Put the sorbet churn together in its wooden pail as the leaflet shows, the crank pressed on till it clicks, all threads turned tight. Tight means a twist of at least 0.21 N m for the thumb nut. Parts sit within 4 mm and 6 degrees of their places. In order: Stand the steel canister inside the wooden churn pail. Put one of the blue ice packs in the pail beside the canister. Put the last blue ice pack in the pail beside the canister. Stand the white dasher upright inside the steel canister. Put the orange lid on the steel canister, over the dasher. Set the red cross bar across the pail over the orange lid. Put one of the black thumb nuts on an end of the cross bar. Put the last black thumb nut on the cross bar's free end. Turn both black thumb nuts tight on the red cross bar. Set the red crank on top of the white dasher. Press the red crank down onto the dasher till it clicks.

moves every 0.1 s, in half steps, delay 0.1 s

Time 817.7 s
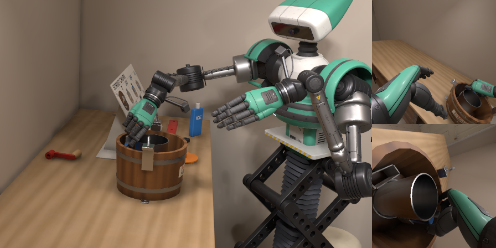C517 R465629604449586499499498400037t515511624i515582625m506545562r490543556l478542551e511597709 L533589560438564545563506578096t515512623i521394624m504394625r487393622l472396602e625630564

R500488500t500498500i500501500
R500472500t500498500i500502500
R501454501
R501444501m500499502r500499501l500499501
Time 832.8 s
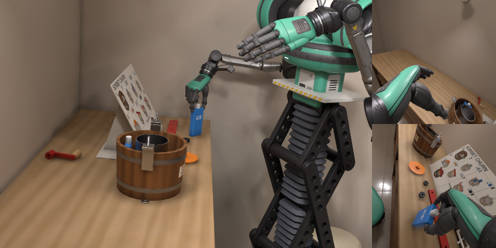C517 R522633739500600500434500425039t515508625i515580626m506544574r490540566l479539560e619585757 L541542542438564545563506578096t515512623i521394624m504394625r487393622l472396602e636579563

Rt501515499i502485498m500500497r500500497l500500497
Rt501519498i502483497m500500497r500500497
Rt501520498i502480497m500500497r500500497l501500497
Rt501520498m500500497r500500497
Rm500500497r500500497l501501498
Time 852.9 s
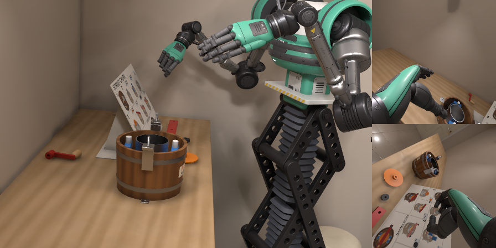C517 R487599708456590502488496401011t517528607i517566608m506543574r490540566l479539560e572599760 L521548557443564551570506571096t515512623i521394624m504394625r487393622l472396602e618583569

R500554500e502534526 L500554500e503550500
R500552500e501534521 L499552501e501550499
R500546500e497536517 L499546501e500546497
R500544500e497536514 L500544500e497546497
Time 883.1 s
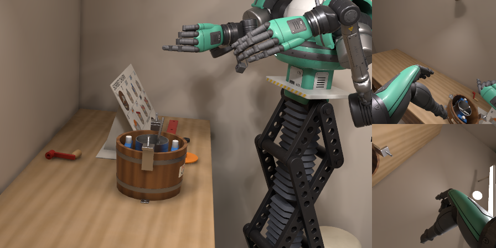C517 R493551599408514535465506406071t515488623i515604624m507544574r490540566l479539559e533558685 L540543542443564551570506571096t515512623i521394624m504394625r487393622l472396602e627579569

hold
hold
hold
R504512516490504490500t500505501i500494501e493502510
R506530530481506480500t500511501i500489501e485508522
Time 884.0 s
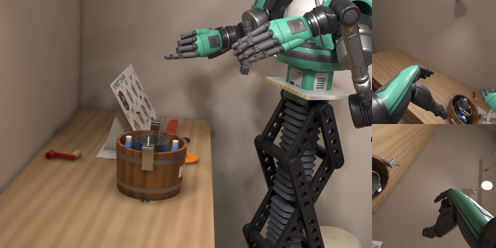C517 R495562607414537536460496408051t515501624i515591626m507544574r490540566l479539559e529560692 L540543542443564551570506571096t515512623i521394624m504394625r487393622l472396602e627579568

R512574565459516459500t500503500i500499500m499500500r501500500l500500501e495554573
R511576567460516458500t500504500i500496500r501500500l500500501
R512574568460514458500t500507500i500494500r500501500l501500500
R512576568460514458500t500518499i501482499m500500497r499500498l500500497e533574590
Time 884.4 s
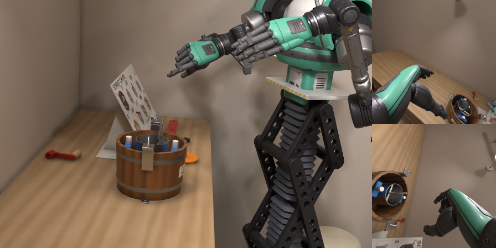C517 R499580621436572526447483417044t515507624i515588626m506544574r491540566l479539560e528573712 L540543542443564551570506571096t515512623i521394624m504394625r487393622l472396602e627579568

R511578570460514458500t500501500i500499500m501500500r499500500l500500499e544570596
R507580571461516459500t500493500i500506500l500500501e548560603
R508584572461516459500m500500502e549546610
R507588574460514458500
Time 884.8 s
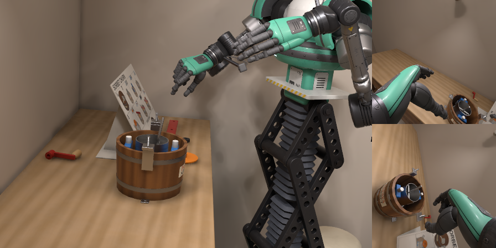C517 R501595633458590510435478427036t515512625i515583626m507543573r490540565l479539559e535583727 L540542542443564551570506571096t515512623i521394624m504394625r487393622l472396602e627579569

R507588574460514458500
R505590575461514459500
R506592577461514459500
R506594577460514458500
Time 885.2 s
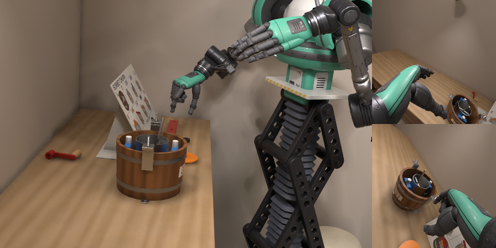C517 R504616649489598483421481442043t515507624i515586626m506544574r490540566l479539560e550588756 L540543542443564551570506571096t515512623i521394624m504394625r487393622l472396602e627579569

R506596577460516458500
R505596575460514461500
R507588568463514464500
R505576561468512467500
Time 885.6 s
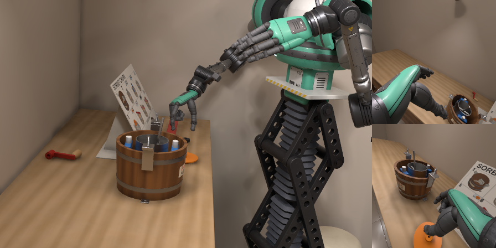C517 R506635663513589456411491455043t515507624i515586626m506544574r490540566l479539560e560583773 L540542542443564551570506571096t515512623i521394624m504394625r487393622l472396602e627579569

R503560547475510474500
R502544534482506481500
R501524518489504488500
hold
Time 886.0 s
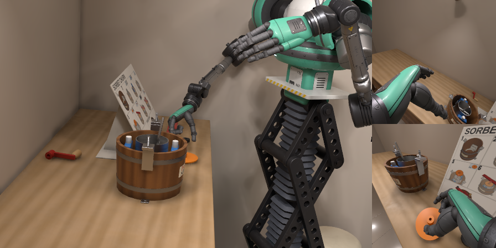C517 R508645671524578442408499461043t515507624i515586626m506544574r490540566l479539560e560579776 L540542542443564551570506571096t515512623i521394624m504394625r487393622l472396602e627579569

hold
R501498499
hold
hold
hold
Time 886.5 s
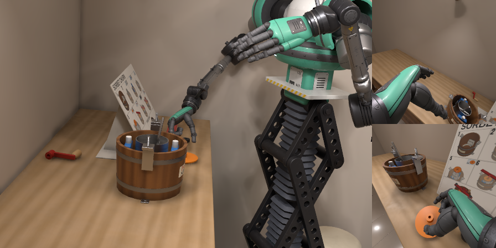C517 R508646672525576440408500462043t515507624i515586626m506544574r490540566l479539560e559578777 L540542542443564551570506571096t515512623i521394624m504394625r487393622l472396602e627579569

R502512496t500506500i500496500
R503526492
R505534487
R505536487t500504500i500496500
R504532490i500496500
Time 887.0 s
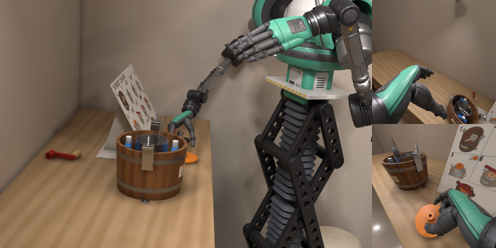C517 R508651670525576440408500462036t515512624i515582626m506544574r490540566l479539560e559580775 L540542542443564551570506571096t515512623i521394624m504394625r487393622l472396602e627579569

R503526492t500503500i500495500
Rt500503500i500495500
Rt500504500i500494500
R500500500t500504500i500494500
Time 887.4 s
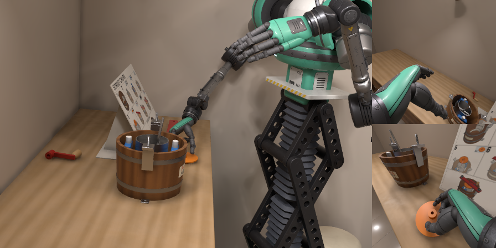C517 R509656669525576440408500462029t515516624i515577626m506544574r490540566l479539560e559583772 L540542542443564551570506571096t515512623i521394624m504394625r487393622l472396602e627579569

Rt500504500i500494500
Rt500504500i500494500
Rt500504500i500494500
Rt500504500i500493500
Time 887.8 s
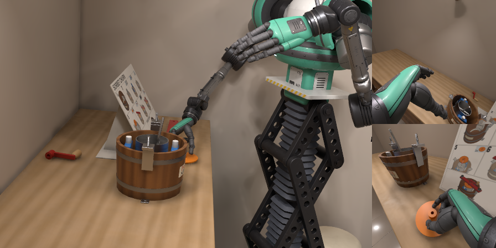C517 R509656669525576440408500462021t515521624i515570626m506544574r490540566l479539560e559583772 L540542542443564551570506571096t515512623i521394624m504394625r487393622l472396602e627579569

Rt500505500i500493500
Rt500505500i500493500
Rt500505500i501493500
Rt500502500i501496499
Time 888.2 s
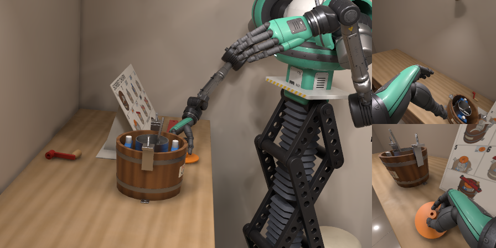C517 R509656668525576440408500462012t515526625i515563626m506544574r490540566l479539560e559583772 L540542542443564551570506571096t515512623i521394624m504394625r487393622l472396602e627579569

Rt500507498i501491497m500500499r500500499l500500499
Rt501512496i502487495m500500497r500500497l501500497
Rt501514496i502487495
Rm500500497r500500497l501501497
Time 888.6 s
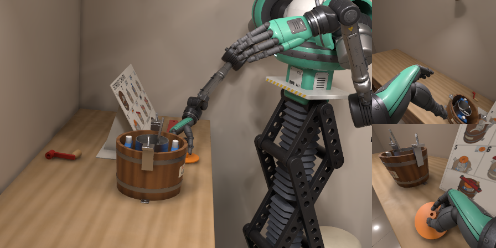C517 R509656669525576440408500462011t515526624i516560626m506544573r490540565l479539559e559583772 L540542542443564551570506571096t515512623i521394624m504394625r487393622l472396602e627579569

Rm500500497r500500497l501500497
Rm500500497l500500498
R500492500m500500497r500500497l500500498
R500480500
R500464500m500500497r500501497l500501498
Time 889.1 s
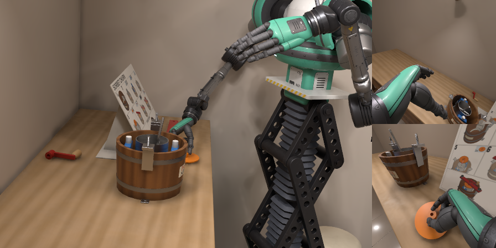C517 R509655668525576440408500462011t515526624i516560625m506544568r490540560l479540554e560583772 L540542542443564551570506571096t515512623i521394624m504394625r487393622l472396602e627579569

R499448496
R496432482499498501500i501490497m500500497r500501498l500501498e490488510
R493418460499494501500i502488496m500500497r500501498
R489408442500490503500m500501498l500501499
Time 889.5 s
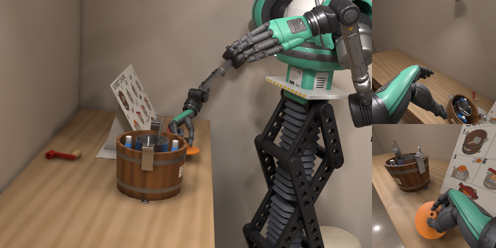C517 R508644666525576440408500461011t515526624i516560625m506544565r490541557l478541552e558581774 L540542542443564551570506571096t515512623i521394624m504394625r487393622l472396602e627579568

R486400430499488501500t502514497i502488496m500501498r500501499l500501499
R486398427499488501500m500501499r500502499
R486398427497488503500
R486402425498488504500
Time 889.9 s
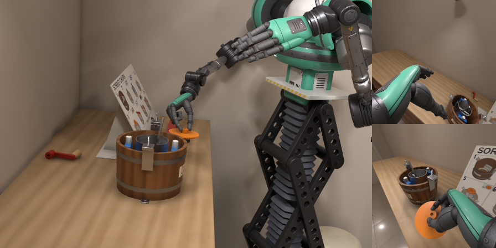C517 R506627654528576442411499455011t515526624i516560625m506545563r490542556l478542551e552581769 L540542542443564551570506571096t515512623i521394624m504394625r487393622l472396602e627579568

R482408420500490503500
R477418415500490503500
R471428409500490506500
R467438402501492507500
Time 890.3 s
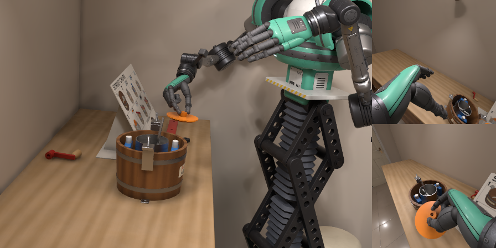C517 R502607636531577444415496447011t515526624i516560625m506545562r490543556l478542551e539582752 L540542542443564551570506571096t515512623i521394624m504394625r487393622l472396602e627579568

R462446396503492509500
R460454394503492509500
R462458399501492510500
R468468414501494507500
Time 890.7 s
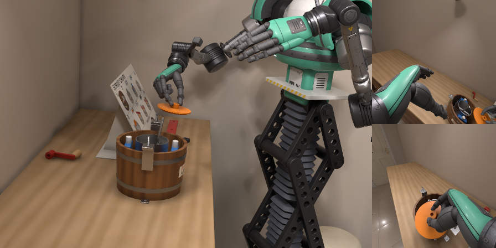C517 R495597618531579447419493442011t515526624i516560625m506545562r490543556l478542551e532580735 L540543542443564551570506571096t515512623i521394624m504394625r487393622l472396602e627579568

R473478434500496506500
R481498460
R488516484500500503500
R494524497t503514496
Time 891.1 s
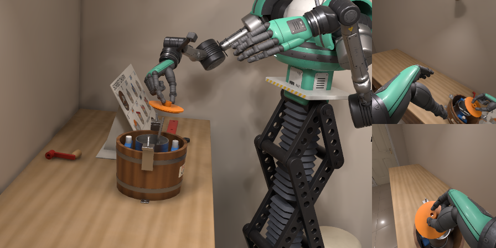C517 R490593603530581449421491439011t515526624i516560625m506545562r490543556l478542551e528575719 L540543542443564551570506571096t515512623i521394624m504394625r487393622l472396602e627579568

hold
hold
hold
hold
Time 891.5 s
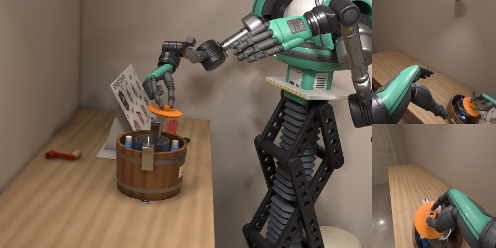C517 R489596603529581449421490439011t516527624i516560625m506545562r490543556l478542551e529576719 L540542542443564551570506571096t515512623i521394624m504394625r487393622l472396602e627579568

hold
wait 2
R499504501503502500500
R499508501507502502500
R499510501508502500500
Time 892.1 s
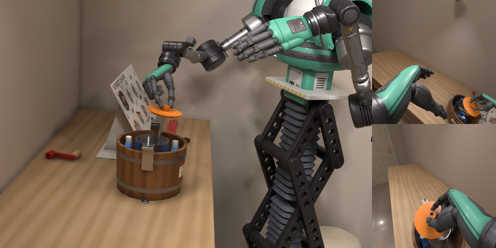C517 R489596603529581449421491440011t516527624i516560625m506545562r490543556l478542551e529576719 L540542542443564551570506571096t515512623i521394624m504394625r487393622l472396602e627579568

R499510501508500500500
R499512501
R499510501503500500500
R499510501
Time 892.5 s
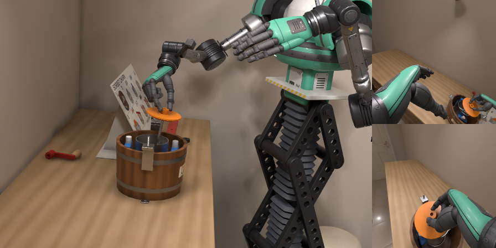C517 R489599603529584454421494439011t516527624i516560625m506545562r490543556l478542551e528575718 L540543542443564551570506571096t515512623i521394624m504394625r487393622l472396602e627579568

R499510499
R499512499
R497514500
R494518503499500499500
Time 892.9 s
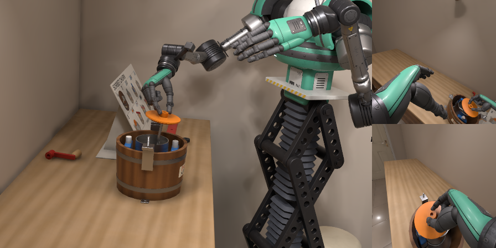C517 R488601603529584454421494440011t516527624i516560625m506545562r490543556l478542551e529575717 L540542542443564551570506571096t515512623i521394624m504394625r487393622l472396602e627579568

R491522503499500496500
R483526502500500492500
R476530501500500489500
R472532502499500487500
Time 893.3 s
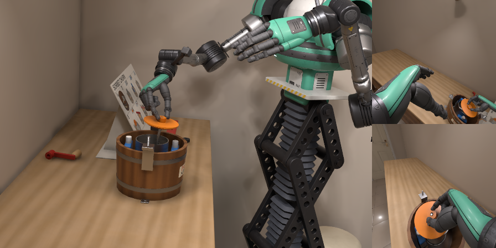C517 R486606603532583454420497439011t516527624i516560625m506545562r490543556l478542551e529575715 L540542542443564551570506571096t515512623i521394624m504394625r487393622l472396602e627579568

R474534502499500487500
R479534504499500490500
R487530501499500493500
R493522501
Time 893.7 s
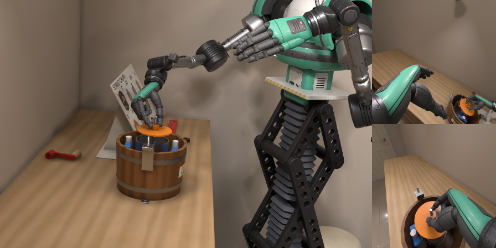C517 R482613604538580453421503439011t516527624i516560625m506545562r490543556l478542551e530575712 L540543542443564551570506571096t515512623i521394624m504394625r487393622l472396602e627579568

R499516501
hold
hold
hold
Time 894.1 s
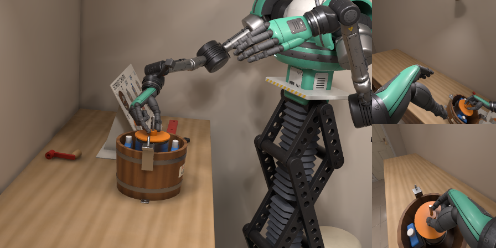C517 R481616604540579453421504439011t516527624i516560625m506545562r490543556l478542551e530575711 L540543542443564551570506571096t515512623i521394624m504394625r487393622l472396602e627579568

hold
R500502500
R500506500
R500508500
R500508500t500514496
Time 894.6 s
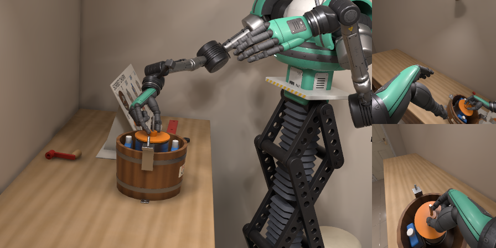C517 R481617604539579453421504439011t516527624i516560625m506545562r490543556l478542551e530575710 L540542542443564551570506571096t515512623i521394624m504394625r487393622l472396602e627579568

R500508500
R500510500
R500510500
R501510501
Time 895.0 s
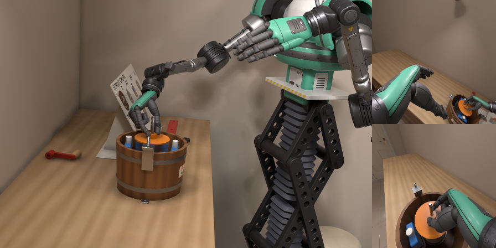C517 R481619604539579453421503439011t515527624i516560625m506545562r490543556l478542551e531576710 L540542542443564551570506571096t515512623i521394624m504394625r487393622l472396602e627579568

R500498500
R501498501
hold
hold
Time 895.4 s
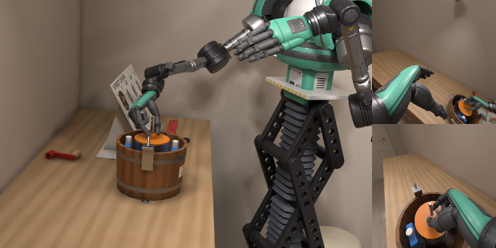C517 R481619604539579453421503439011t515527624i516560626m506545562r490543556l478542551e531576710 L540542542443564551570506571096t515512623i521394624m504394625r487393622l472396602e627579568

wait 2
Rt501509498i501491497
R499500501t500503499i500497499
Rt500499500i500501500
Rt500499500i500501500
Rt500498500i500502500
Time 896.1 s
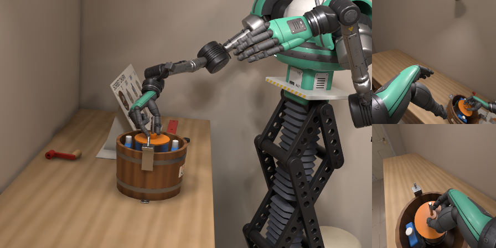C517 R481619604539579453421503439014t515525624i516562626m506545562r490543556l478542551e531576710 L540542542443564551570506571096t515512623i521394624m504394625r487393622l472396602e627579568

R500498500t500498500i500502500
R497488503t500494500i500508500m500500502r500499502l500499501
R494474508i500509500m500499505r500498504l500498504
R488458514t500498500i499507500m500499506r500497505l501497504
R485448517t500501500m500500506r500499506l501499505
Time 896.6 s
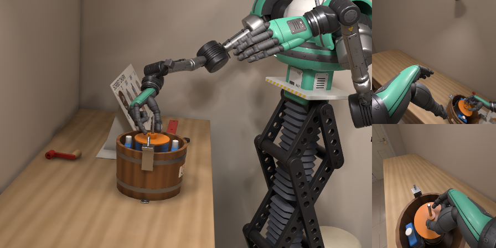C517 R480616605539579453421503439023t515520624i516571626m506545566r490541558l478540553e530575711 L540543542443564551570506571096t515512623i521394624m504394625r487393622l472396602e627579568

R485450517m500500506r500499503
R488460514m500499504r500500502l500500503
R494478508m500499503r500500502
R498490504l500500502
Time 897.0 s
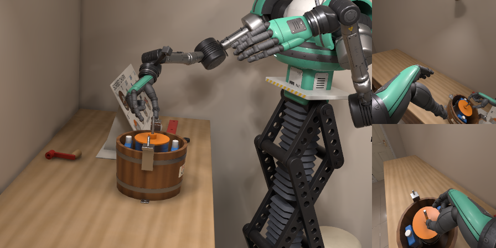C517 R477607608539579453421503439022t515521624i515572626m506544572r490540563l478539558e528573714 L540542542443564551570506571096t515512623i521394624m504394625r487393622l472396602e627579568

R500498500m500500501r500500502
Rm500500501r500500502l501500501
hold
R504490513500506497500t500495501i500505500
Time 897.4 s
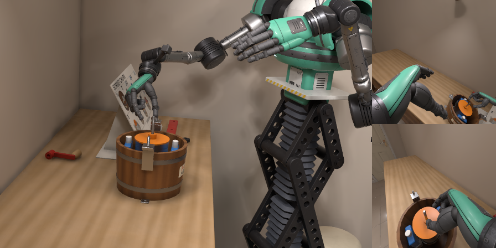C517 R477606608539579453421504439022t515521624i515572626m506543574r490540566l479539559e528573714 L540543542443564551570506571096t515512623i521394624m504394625r487393622l472396602e627579568

R508474537499514493500t500493501i500507500
R514454567499526487500t500494500
R517436591498534483500
R523426605498540480500
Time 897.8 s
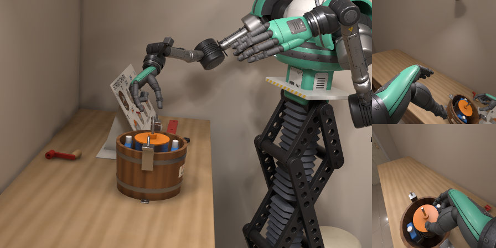C517 R479600617538576448414508450031t515515625i515579626m506543574r490540566l479539559e528575723 L540543542443564552570506571096t515512623i521394624m504394625r487393622l472396602e627579568

R524422610496542479500e511500605
R524422610496542479500
R523424608496540479500
R523432611495534480500
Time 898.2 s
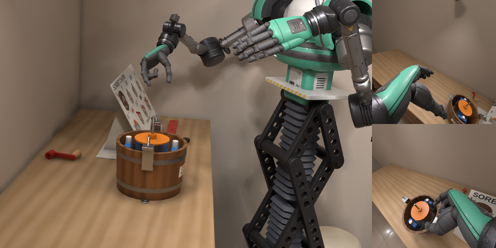C517 R483584638530570435405519477032t515514624i515579626m506543574r490540566l479539559e530576744 L540542542443564551570506571096t515512623i521394624m504394625r487393622l472396602e627579568

R522444614489526483500
R521464618482514487500
R521486624473500492500
R519504622466488499500e600456634
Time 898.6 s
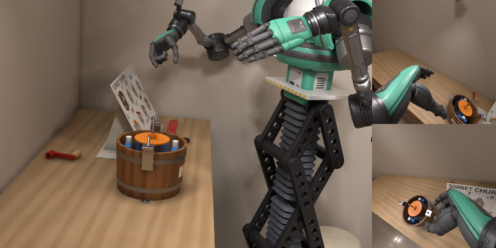C517 R488574661525561425404527490032t515514624i515579626m506543574r490540566l479539559e538573764 L540543542443564552570506571096t515512623i521394624m504394625r487393622l472396602e627579568

R517518614462480503500e605456613
R513524606462478506500e603488568
R507536609463480508500e604536523
R508548613469482510500e601564493
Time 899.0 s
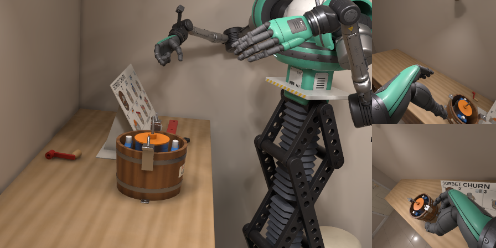C517 R491577683534541416406520472032t515514624i515579626m506543574r490540566l479539559e559567785 L540542543443564551570506571096t515512623i521394624m504394625r487393622l472396602e627579568

R511566611480490511500
R511578602493498510500
R512590591508506509500
R511600581521514510500
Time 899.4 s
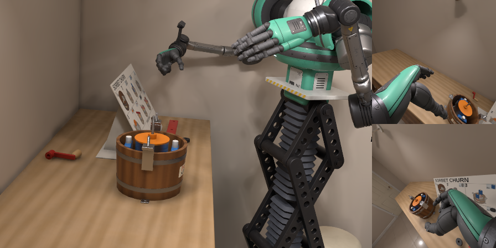C517 R494590704535534413407510466032t515514624i515579626m506543574r490540566l479539559e577578784 L540542542443564551570506571096t515512623i521394624m504394625r487393622l472396602e627579568

R511608575528518509500
R509608574531520509500e555496503
R509608571531522509500e551494501
R509608571531522509500
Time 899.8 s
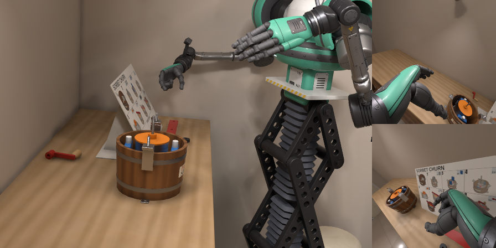C517 R495612720522553418402508480032t515514624i515579626m506543574r490540566l479539559e589579784 L540542542443564551570506571096t515512623i521394624m504394625r487393622l472396602e627579568

R509608571531522509500
R509606571531520509500
R510598565528520509500
R508590558525518506500
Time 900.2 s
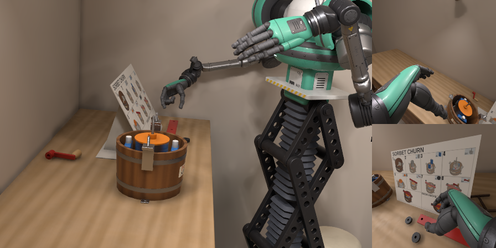C517 R497637736504571430400504498032t515514624i515579626m506543574r490540566l479539559e599580781 L540542542443564551570506571096t515512623i521394624m504394625r487393622l472396602e627579568

R507570545520516506500
R503552533515510505500
R502528517508506503500
R500510506504502502500
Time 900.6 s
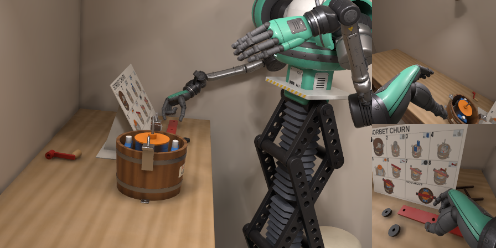C517 R498648744497578438400501506032t515514624i515579626m506543574r490540566l479539559e602581779 L540542542443564551570506571096t515512623i521394624m504394625r487393622l472396602e627579568

hold
R500498500
hold
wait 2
R501512499
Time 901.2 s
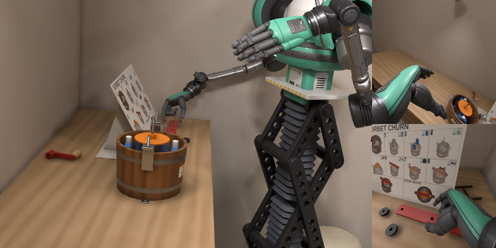C517 R498649744497579438400500506032t515514624i515579626m506543574r490540566l479539559e602582778 L540542542443564551570506571096t515512623i521394624m504394625r487393622l472396602e627579568

R501528499
R500538497
R500540497
R500536500
